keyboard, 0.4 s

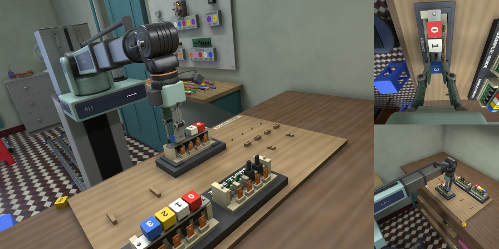R -68 253 558, 0 100 0, 63 0 -78, 23. Base. Camera 352, -6 38 92, 99 15 0

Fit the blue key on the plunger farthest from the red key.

> r6 s1 z10
